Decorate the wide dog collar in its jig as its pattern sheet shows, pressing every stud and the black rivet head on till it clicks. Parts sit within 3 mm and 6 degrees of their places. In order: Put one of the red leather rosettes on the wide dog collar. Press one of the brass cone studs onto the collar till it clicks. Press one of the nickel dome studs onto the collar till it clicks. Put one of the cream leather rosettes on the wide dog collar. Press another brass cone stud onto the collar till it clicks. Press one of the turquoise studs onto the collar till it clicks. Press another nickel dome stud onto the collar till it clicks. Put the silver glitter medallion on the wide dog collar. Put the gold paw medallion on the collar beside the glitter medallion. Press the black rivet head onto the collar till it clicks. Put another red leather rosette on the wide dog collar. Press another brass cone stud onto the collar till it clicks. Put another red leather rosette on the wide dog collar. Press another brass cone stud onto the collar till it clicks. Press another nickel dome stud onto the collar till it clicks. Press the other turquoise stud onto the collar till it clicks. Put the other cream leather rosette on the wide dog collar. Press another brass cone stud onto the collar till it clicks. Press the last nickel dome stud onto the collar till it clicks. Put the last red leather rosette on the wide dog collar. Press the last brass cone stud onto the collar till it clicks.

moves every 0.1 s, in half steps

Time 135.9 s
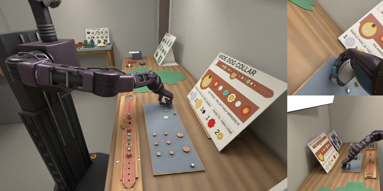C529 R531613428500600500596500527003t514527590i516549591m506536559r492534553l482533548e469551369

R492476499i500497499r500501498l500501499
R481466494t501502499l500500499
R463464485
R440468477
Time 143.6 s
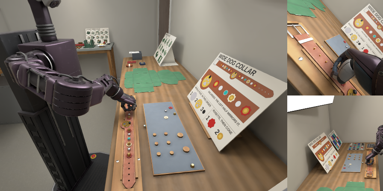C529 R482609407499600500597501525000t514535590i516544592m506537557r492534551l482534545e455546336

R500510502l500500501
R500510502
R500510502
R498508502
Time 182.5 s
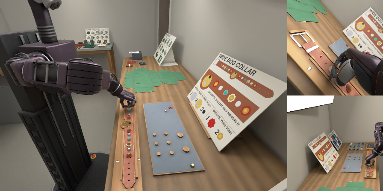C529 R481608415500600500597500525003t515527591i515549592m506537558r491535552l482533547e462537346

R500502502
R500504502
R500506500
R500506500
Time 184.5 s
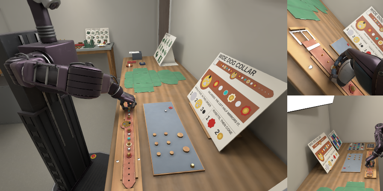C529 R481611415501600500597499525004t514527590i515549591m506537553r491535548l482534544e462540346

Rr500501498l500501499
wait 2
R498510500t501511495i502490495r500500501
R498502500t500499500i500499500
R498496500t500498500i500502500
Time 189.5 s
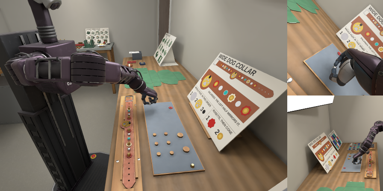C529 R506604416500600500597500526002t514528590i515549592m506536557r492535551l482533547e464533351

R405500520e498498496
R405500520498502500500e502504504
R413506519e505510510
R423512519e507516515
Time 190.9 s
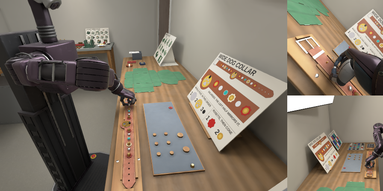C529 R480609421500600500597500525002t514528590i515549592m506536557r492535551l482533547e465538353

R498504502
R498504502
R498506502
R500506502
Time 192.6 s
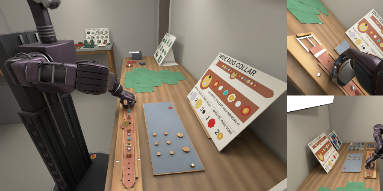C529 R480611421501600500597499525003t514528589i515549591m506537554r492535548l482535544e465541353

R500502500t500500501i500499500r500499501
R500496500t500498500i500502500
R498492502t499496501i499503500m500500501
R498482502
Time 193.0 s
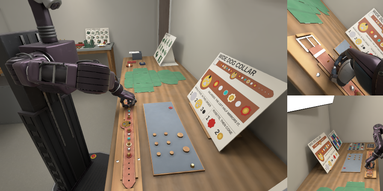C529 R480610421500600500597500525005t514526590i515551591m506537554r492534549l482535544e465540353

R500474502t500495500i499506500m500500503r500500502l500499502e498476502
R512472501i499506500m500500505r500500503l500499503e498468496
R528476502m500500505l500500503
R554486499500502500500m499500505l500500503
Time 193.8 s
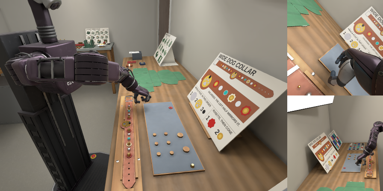C529 R501605421499600500597501523013t514521591i514558591m505536562r492534553l481534548e465534354

R606498497500504498500e510506527
R604498499500504498500e513512535
R604500499e513516539
R592510500500504498500e514524543
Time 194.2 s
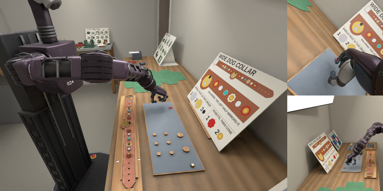C529 R523605420500600500598501520013t514521591i514558591m505536562r492533556l482533550e468536361

R578518499e512532541
R556524499e511530531
R534524501
R514516501
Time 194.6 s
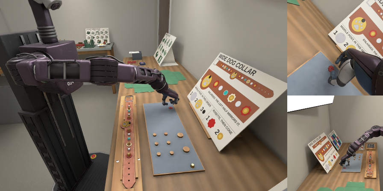C529 R536609419500600500598500519013t514521591i514558591m505536562r492533556l482533550e470542368

hold
hold
hold
R498506502
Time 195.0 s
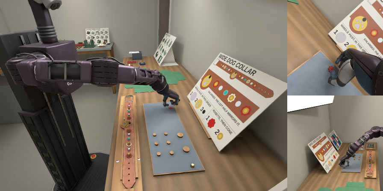C529 R536610419500600500598500519013t514521591i514558591m505536562r492533556l482533550e470542368

R498514502e500518500
R498516502e498524496
R498514500e500522498
R498510500e500514500
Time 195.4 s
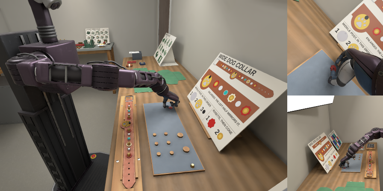C529 R536613419500600499598500519013t514521591i514558591m505536562r492533556l482533550e470546368

R498508502t501505500i501496501
hold
R498502502500496500500i501495500
Rt500501500i500497500
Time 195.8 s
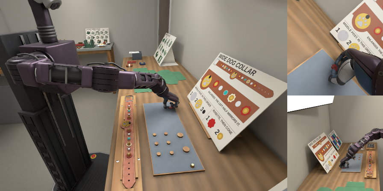C529 R536614419500600500598500520008t515525591i515555592m505536562r492533556l482533550e469547368

Rt500500499i500498499m500500499r500501499
Rm500500498r500500498l500500498
Rt500502499i500497499m500500497r500500497
Rt500502499l500500498
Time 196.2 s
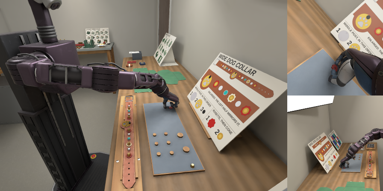C529 R536614419500600500598500521009t514524590i515554591m505536560r492533553l482533548e469547368

R498498500m500500498r500500498l500501498
R498492500
R496482500
R484470503500498500500m500500499r500501499
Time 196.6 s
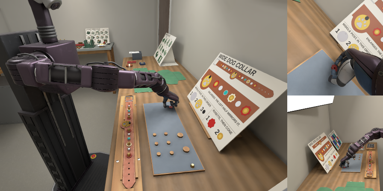C529 R536612419500600500598500521009t514524590i515554592m505536558r492534552l482534546e469546367

R468464505500496500500
R445462509500492500500
R422464509500490500500
R405476512500488500500e486470455
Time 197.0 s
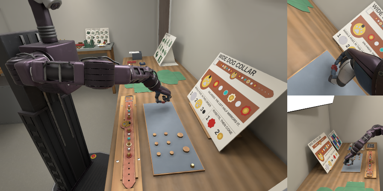C529 R524604421501600500597499526008t514524590i515554592m505536557r492534551l482534546e468540360

R395490513500486502500e487478461
R393500513500486502500e487488465
R393502513500486502500e490490473
R391502513500484502500
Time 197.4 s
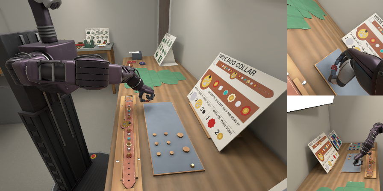C529 R502604423501600500593499536008t514524590i515554592m505536557r492534551l482534546e465537353

R393502513498484502500
R405508512498486502500
R421512511500490502500
R443516509500492502500e500516500
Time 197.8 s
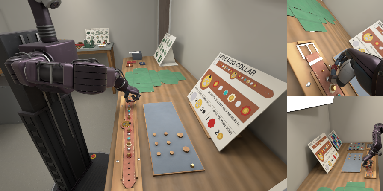C529 R484606425500600500590500544008t514524590i515554592m505536557r492534551l482534546e464539350

R462518507e502512506
hold
R494504502
hold
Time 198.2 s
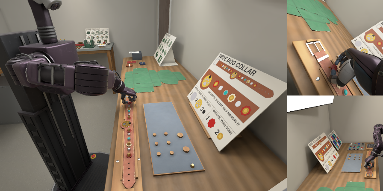C529 R481608426500600500589500545008t514524590i515554592m505536557r492534551l482534546e464541351

R498500502
hold
R497500506
R493500513500504500500
R493502517
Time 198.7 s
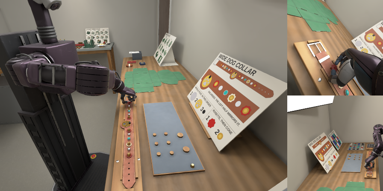C529 R480608427500600500590500543008t514524590i515554592m505536557r492534551l482534546e465541352

R495502512
R497504506
R498504502
R500506500500502498500
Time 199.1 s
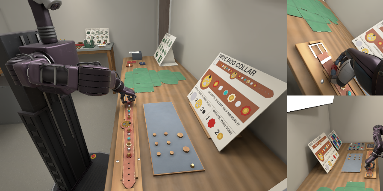C529 R480608428500600500590500543008t514524590i515554592m505536557r492534551l482534546e465542353

R500506502
R498506502
R498506502
R500508502
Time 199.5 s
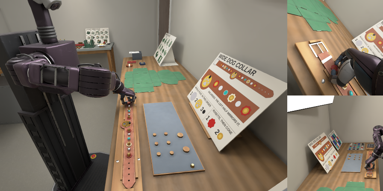C529 R479610428500600500591500542008t514524590i515554592m505536557r492534551l482534546e466544354

R500508502
R500508502
hold
hold
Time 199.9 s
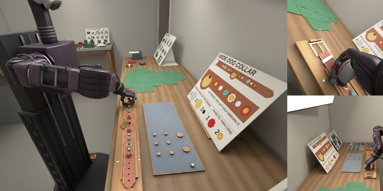C529 R480611428501600500591500542009t514524591i515553591m505536557r492534551l482534546e465545354

hold
R498500502t500501500i500499500
Rt500499500i500501500
Rt500496500i500503500
hold
Rt500498500
R500498502i500502500
hold
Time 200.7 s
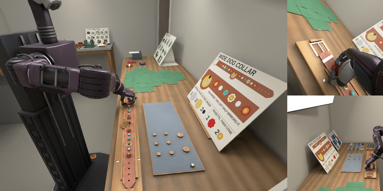C529 R479611428500600500591500542013t514520591i515556591m505536557r492534551l482534546e466545354

R500494502i499502500
R500486500m500500502r500500502l500500501
R500476498t500505500i500496501m500500505r500499504l500499504
R505472492t500503500i500498500m500500504l500499503
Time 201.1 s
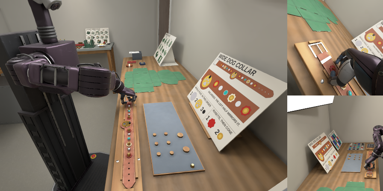C529 R480608428501600500591499542013t514521591i514557591m505536560r492534553l482534548e465543353

R514474479500502500500t500504500i500496500m500500503l500499502
R528484455500506502500t500501499i500498499m500500501
R542492432500508500500m500500498r499501498l500500499
R551498417500508500500t500498500i500499500m500501500r499500500l501500500e462482435
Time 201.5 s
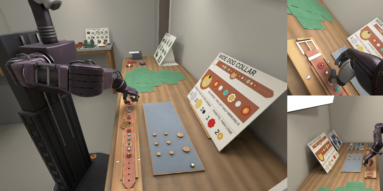C529 R485605419500600500592500539008t514525590i515554591m505536562r492534555l482533549e461539345

R557500409498510500500t500501500i500497500m500500499r500500499l501500499e461480439
R557500409498510500500t501500500i500499500m500500501r500500501l500500501e459482441
R559498409500510500500t500503499i500498499m500500499r500500499l500500499e460488449
R557498411500510500500t500501500i500501500m500500501r500500501l500500501e462490455
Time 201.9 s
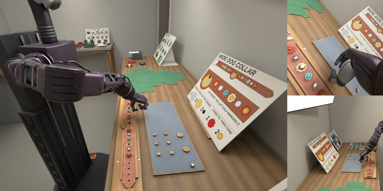C529 R497605400500600500594500533007t514525590i515552591m505536561r492534554l482533549e453535333

R557498411500510500500e467488465
R557500411500510498500t500500501e474490474
R557500411500510498500
R557498411498510500500
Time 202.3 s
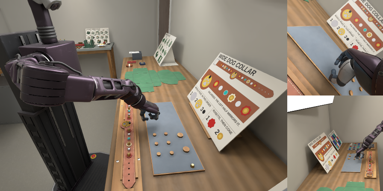C529 R509605381500600500596500526007t514526590i515553591m505536562r492534555l482533550e447533327

R557498409498510500500
R557498409500510500500
R557498409500512498500
R559498409498512498500
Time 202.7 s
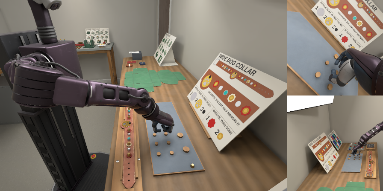C529 R521604361500600501598500519007t514526591i515553591m505536562r492534555l482533550e445533325

R557500411498510500500
R557498411500510500500
R555500413500510498500
R550506422498508498500
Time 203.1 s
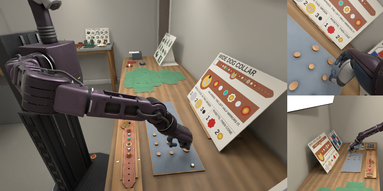C529 R533604342500600501599500512007t514526591i515553591m505536562r492534555l482533550e447539327

R541516436498506498500
R528524455498506498500
R518526472
R509516487
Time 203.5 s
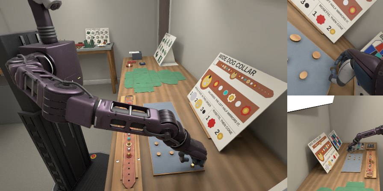C529 R539609331500600500600500508007t514526591i515553591m505536562r492534555l482533550e452548331

hold
hold
hold
hold
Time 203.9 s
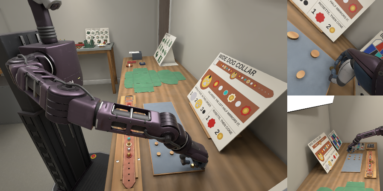C529 R540610330500600500600500508007t514526591i515553591m505536562r492534555l482533550e452549332

hold
R500496504
hold
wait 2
R500506504
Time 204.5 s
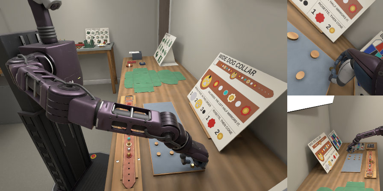C529 R540609330500600500600500508007t514526591i515553591m505536562r492534555l482533550e452549332

R502512504
R502514504
R502512502
R500508502500500500500
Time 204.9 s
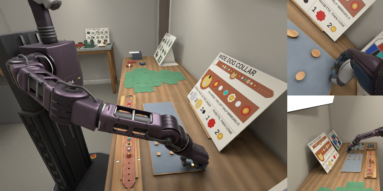C529 R541612331500600500600500508007t514526591i515553591m505536562r492534555l482533550e453551334

R498504502t500505500i500496500
R498502502500498500500
R498500502500496500500i500495500
Rt501500500i500497500
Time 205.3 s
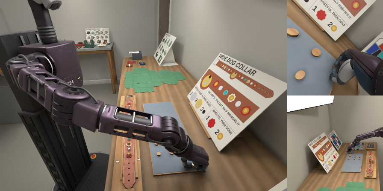C529 R541613331500600500600500509002t514529591i515551592m505536562r492534555l482533550e454552334

Rt501500499i501498499l500500499
Rm500500498r500500498l500500498
Rt500503498i500497499
Rm500500497r500500497l501500498
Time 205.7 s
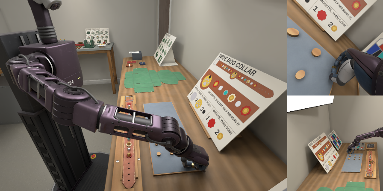C529 R541613331500600500600500510002t515528590i516550591m505536560r492534554l482533548e454552334

R498496502
R498490502t500503499m500500498r500501498l500501498
R496480504
R491470515e493468487
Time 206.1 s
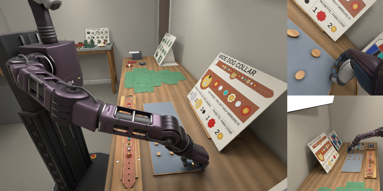C529 R540611331500600500600500510002t514528590i515550592m505536558r492534551l482534546e453551334

R484464527500498500500
R470462549
R456470568500496500500
R445480583500496500500
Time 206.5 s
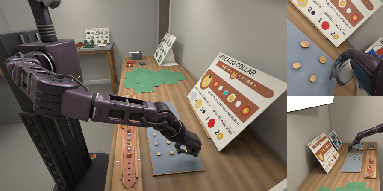C529 R535605340500600500599500511002t514528591i515550592m505536558r492534551l482534546e449540328

R439492591500496500500
R440496595500496502500
R440498595500496502500
R440500593500496502500
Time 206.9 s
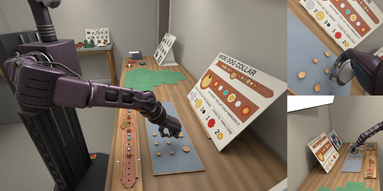C529 R523604358500600499599500514002t514528591i515549592m505536558r492534551l482534546e446533326

R440500593502494500500e500490502
R440500593
R440500595500496502500
R440500593500496502500
